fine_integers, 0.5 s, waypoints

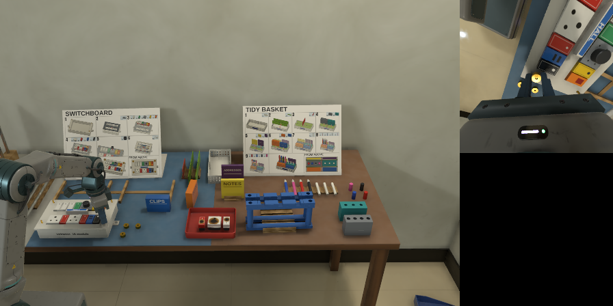R 184 442 72, 0 0 -100, -52 85 0, 19. Base. Camera 727 -670 1064, -6 84 -54, 100 6 -2
18362,44189,7163,-8535,30192,18,1933,0,0,0

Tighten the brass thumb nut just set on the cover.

18349,44211,7273,6035,30777,-47,45,9,1,7
